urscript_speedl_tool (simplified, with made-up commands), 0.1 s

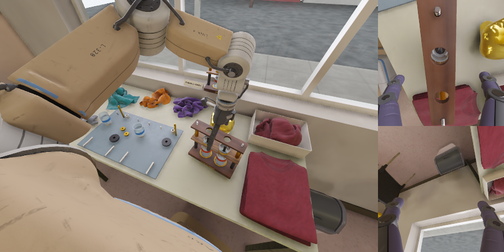R 602 256 20, 31 91 26, -63 0 77, 126, tips 0 -74 146, 0 74 147. L 112 435 346, 0 100 0, 57 0 82, 126, tips 0 76 146, 0 -73 147. Base. Head 36 48. Camera 626, 0 74 67, 100 0 0

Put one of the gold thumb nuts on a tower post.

right: speedl(in_tool([0.000, 0.000, 0.000, 0.00, 0.00, 0.00]), a=5)
right: rq_move(0)
right: set_thumb([0.000, 0.000, 0.000])
right: set_index([0.000, 0.000, 0.000])
left: speedl(in_tool([0.021, 0.001, -0.039, 0.01, 0.01, -0.04]), a=5)
left: rq_move(32)
left: set_thumb([0.000, -0.062, 0.002])
left: set_index([0.000, 0.058, 0.001])
set_base([0.000, 0.000, 0.00])
set_head([0.00, 0.00])
